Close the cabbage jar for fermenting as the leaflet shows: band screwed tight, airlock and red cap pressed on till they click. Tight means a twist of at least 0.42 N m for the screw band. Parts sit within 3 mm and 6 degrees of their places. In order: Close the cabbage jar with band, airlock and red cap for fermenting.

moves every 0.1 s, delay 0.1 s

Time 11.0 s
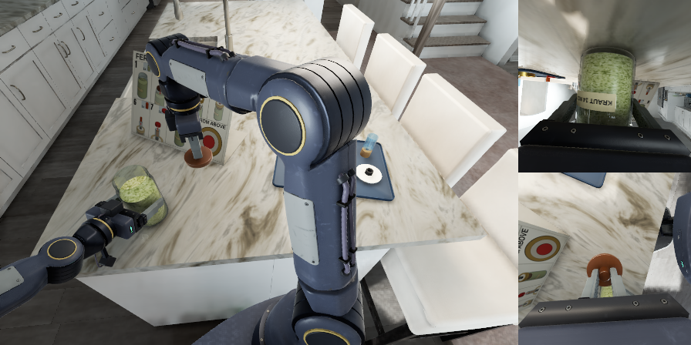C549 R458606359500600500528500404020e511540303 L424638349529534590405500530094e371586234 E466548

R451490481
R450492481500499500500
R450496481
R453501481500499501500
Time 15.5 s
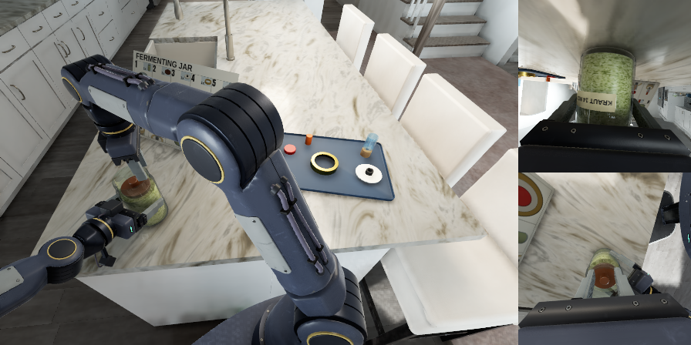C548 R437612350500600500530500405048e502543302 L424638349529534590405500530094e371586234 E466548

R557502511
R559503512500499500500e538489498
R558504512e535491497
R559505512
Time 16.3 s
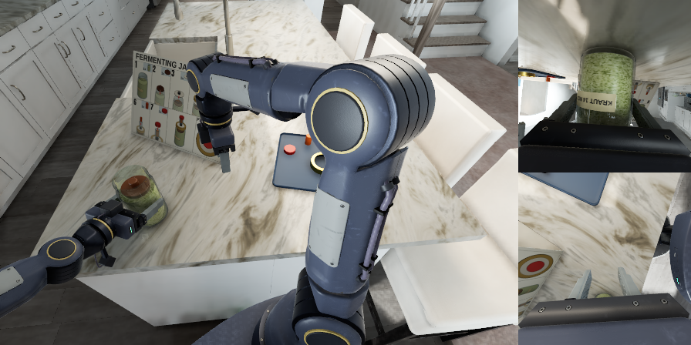C548 R485616360500600500532500405048e533536300 L424638349529534590405500530094e371586234 E466548

R557507512
R558507512
R558508512
R557508511
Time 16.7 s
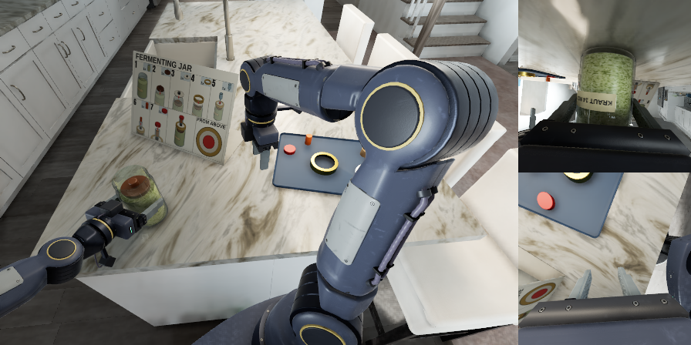C548 R508619366499600500533500406048e544537299 L424638349529534590405500530094e371586234 E466548

R555508511500499499500
R556509511
R557510512
R557510512
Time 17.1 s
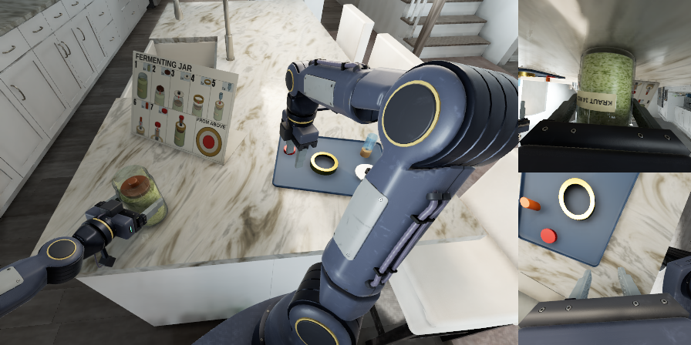C548 R531623371500600500534500406048e547538299 L423638349528534590405500530094e371586234 E466548

R556511512
R557512511501499500500e490504518
R556512511
R555512511
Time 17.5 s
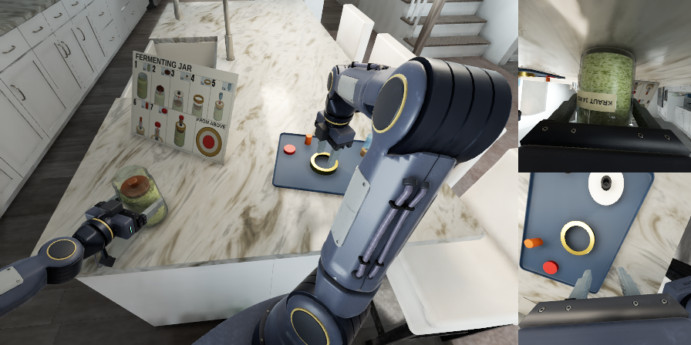C549 R555628376499600500534500406048e544539306 L423638349528534590405500530094e371586234 E466548

R556514511
R555516511
R554519511500499499500
R551521510
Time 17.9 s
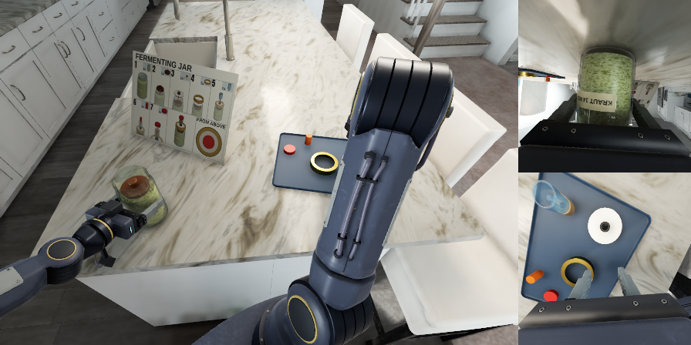C549 R578635381499600500535500406048e544546320 L423638349528534590405500530094e371586234 E466548

R539522508
R524520505
R511514502
R504507500
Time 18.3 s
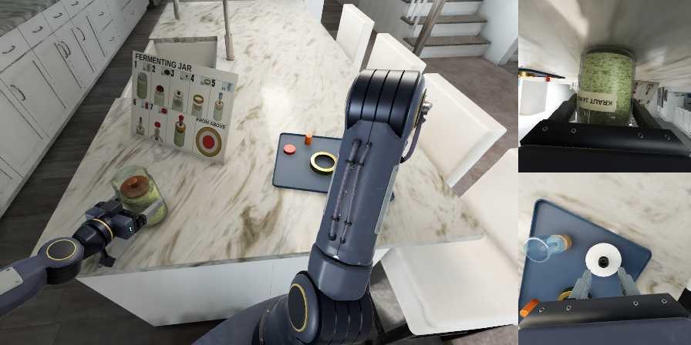C549 R592644385500600500535500406048e548553329 L423638349528534590405500530094e371586234 E466548

hold
hold
R499499499
hold
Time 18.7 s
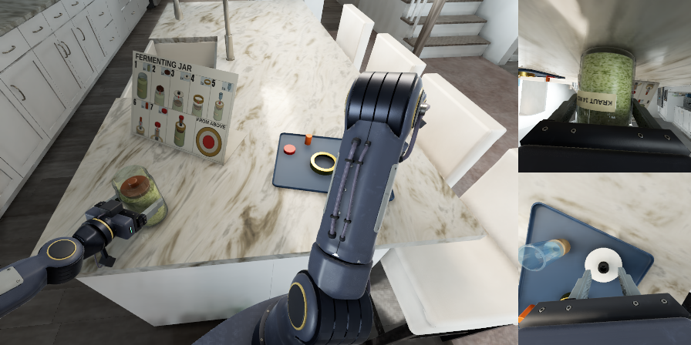C549 R592645385500600500535500406048e548554329 L423638349528534590405500530094e371586234 E466548

hold
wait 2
R499499499
hold
hold
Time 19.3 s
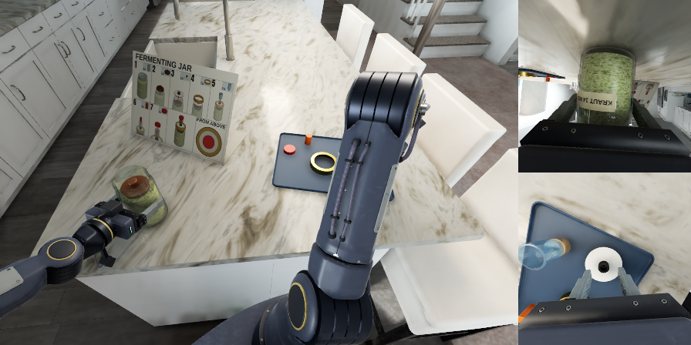C549 R592645385500600500535500406048e548553329 L423638349528534590405500530094e371586234 E466548

hold
R500508500
R499517501
R499519500
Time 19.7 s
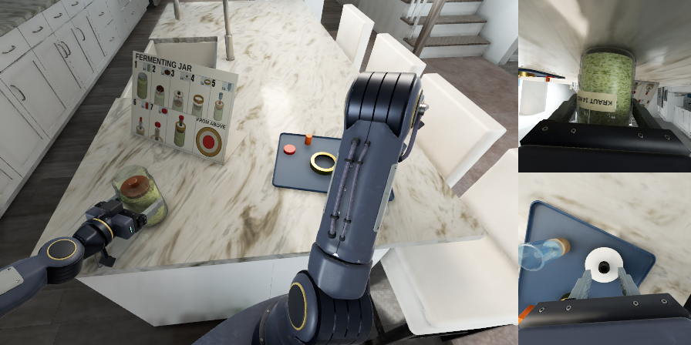C549 R592648385500600500535500406048e548555331 L423638349528534590405500530094e371586234 E466548

R500515500e498507508
R501509499e498505506
R500503499e499502503
hold
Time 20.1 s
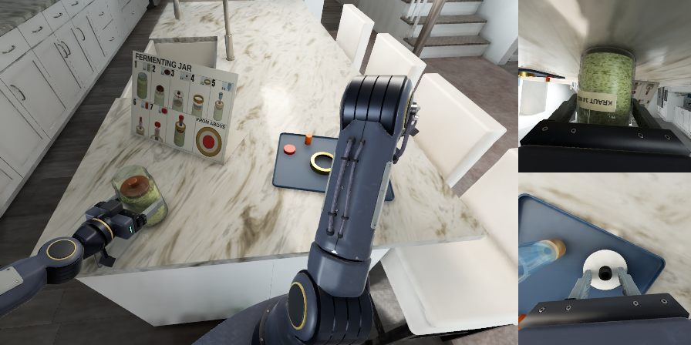C549 R592653386500600500535500406048e547557333 L423638349528534590405500530094e371586234 E466548

R500499499500500500466
hold
hold
hold
hold
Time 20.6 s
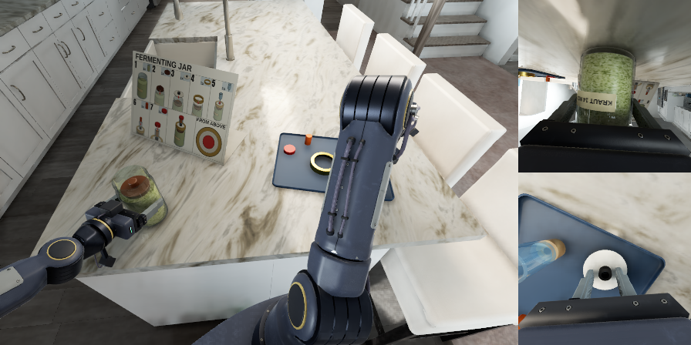C549 R592653386500600500535500406025e547557333 L423638349528534590405500530094e371586234 E466548

hold
hold
hold
R495484497
R488469496500499500500
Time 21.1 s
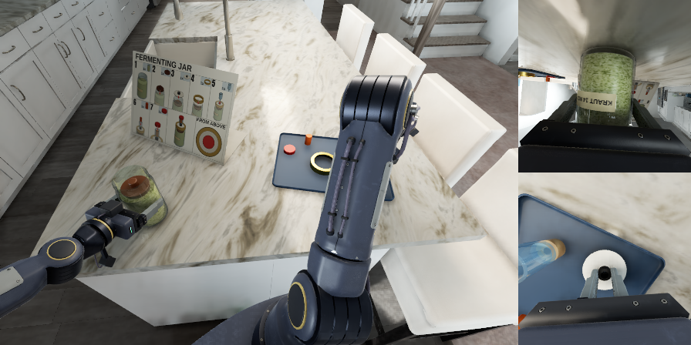C549 R591651385500600500535500406023e547555332 L423638349528534590405500530094e371586234 E466548

R475461493
R464464491500499500500
R457469489500499501500
R454473489500499501500
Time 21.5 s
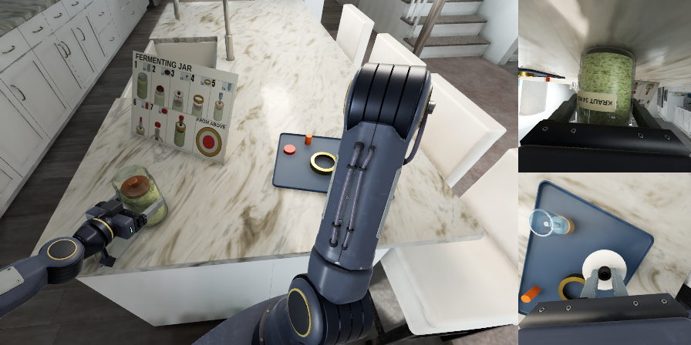C548 R577636382500600500537500407023e544545319 L424638349528534590405500530094e371586235 E466548

R452477488e495484469
R449478488500499500500
R449480488
R451482488499499500500
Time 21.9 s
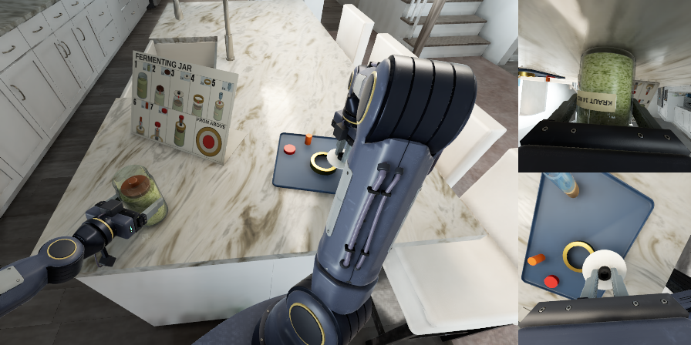C548 R557627378500600501538501407023e544539305 L424638349528534590405500530094e371586235 E466548

R449483487
R449484487500499501500
R448485487500499501500
R448486487
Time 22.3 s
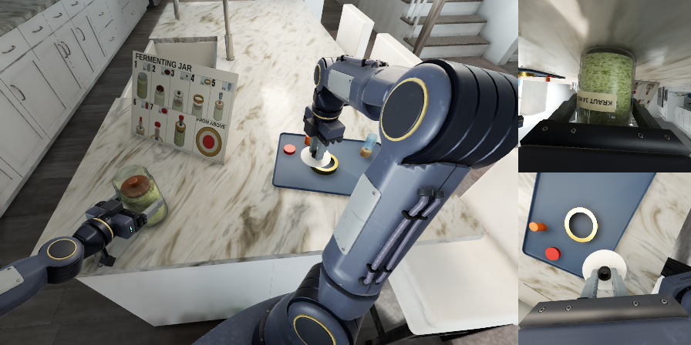C548 R535620373500600501539501408023e548537298 L423638349528534590405500530094e371586235 E466548

R449487487499499500500
R449488488500498500500
R447488487
R447488487500499501500
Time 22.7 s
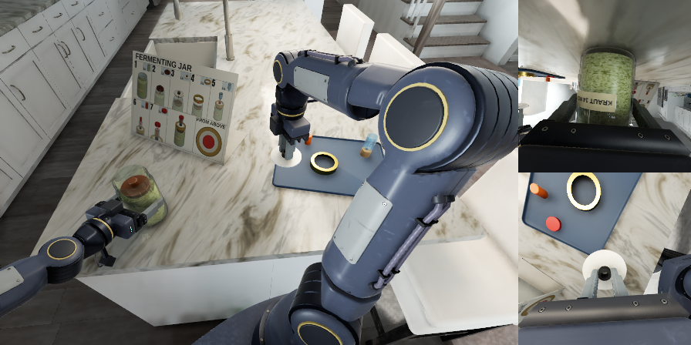C548 R513615367501600500541500409023e545537298 L424638349528534590405500530094e371586235 E466548

R448489487
R447490487500499501500
R447490487500499500500e470498503
R448491487500499500500
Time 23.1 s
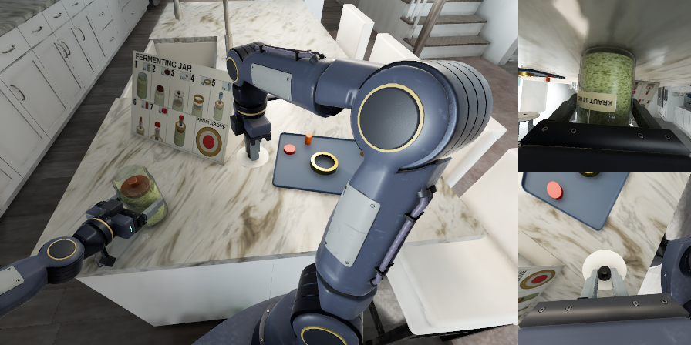C548 R491611362500600500541500409023e536536300 L424638349528534590405500530094e371586235 E466548

R447491487
R447492487500499501500
R448493487
R448494488500499500500
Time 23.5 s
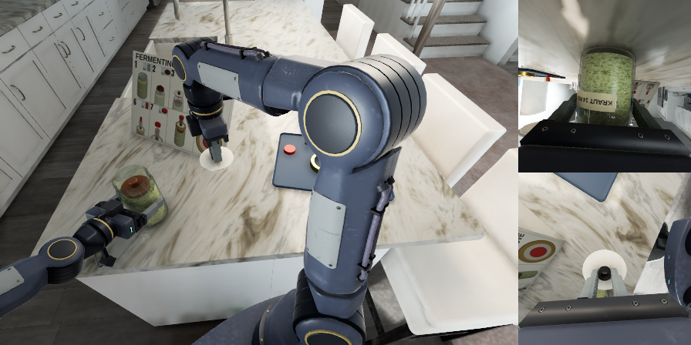C548 R469608357500600500542500409023e523537301 L424638349529534590405500530094e371586235 E466548

R446494487500498500500
R447495487
R448496487e460511500
R447497487500499501500e457514500
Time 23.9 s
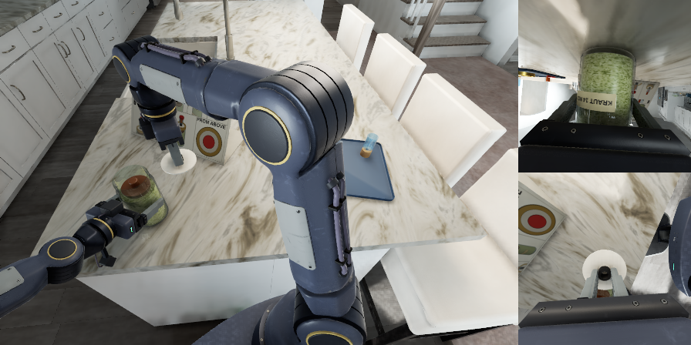C549 R447606352500600500544500410023e507541302 L424638349529534590405500530094e371586234 E466548

R447499487
R451502488
R460507490500499501500
R473510493
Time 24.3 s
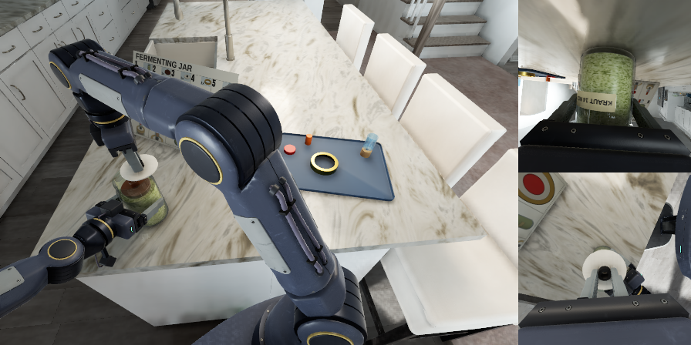C548 R426607347500600500545500411023e491548302 L424638349529534590405500530094e371586235 E466548

R487508497
R497504499
R501502500
hold
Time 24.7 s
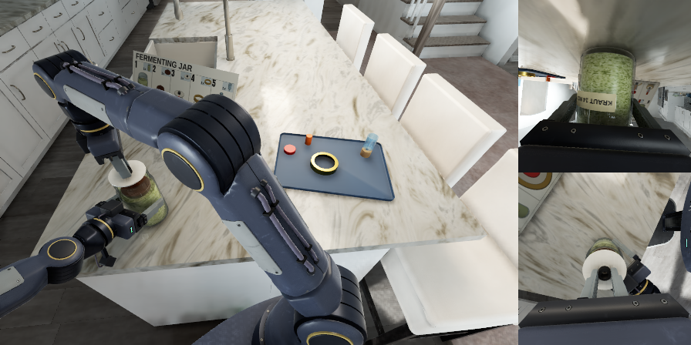C549 R423610346499600500545500411023e488550302 L424638349529534590405500531094e371586234 E466548

hold
R502499499
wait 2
R502502500
R502506500
R502508500
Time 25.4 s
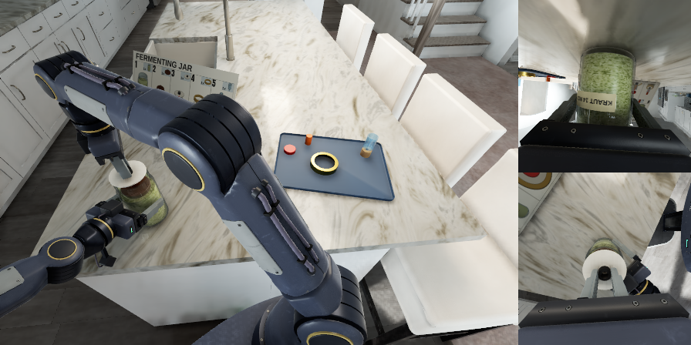C548 R423611346500600500545500411023e489549302 L424638349529534590405500531094e371586235 E466548

R502507499
R501504499
hold
hold
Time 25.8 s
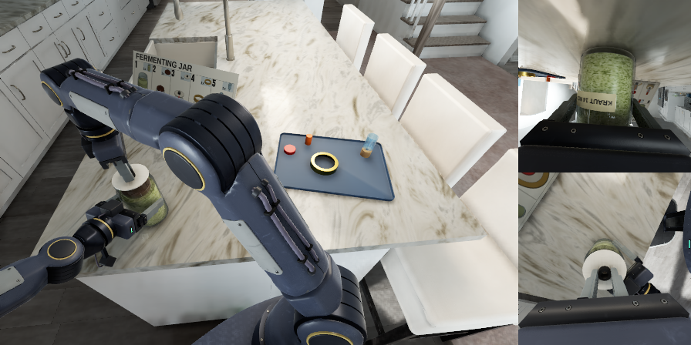C548 R423613346500600500546500411023e488550303 L424638349529534590405500531094e371586235 E466548

R501499500500500500514
hold
hold
hold
hold
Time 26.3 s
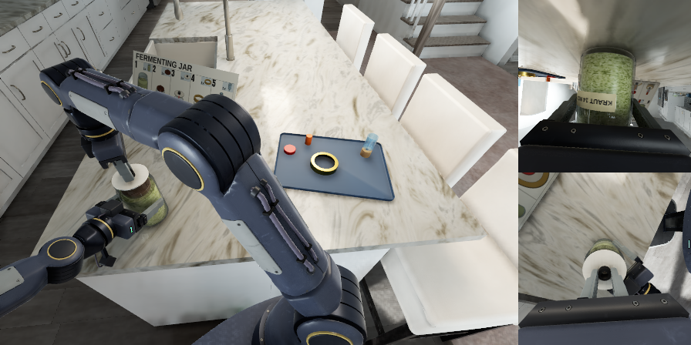C548 R423613346500600500546500411035e488550303 L424638349529534590405500531094e371586235 E466548

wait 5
R502499499
hold
R502499499
hold
hold
R509485502500500500540
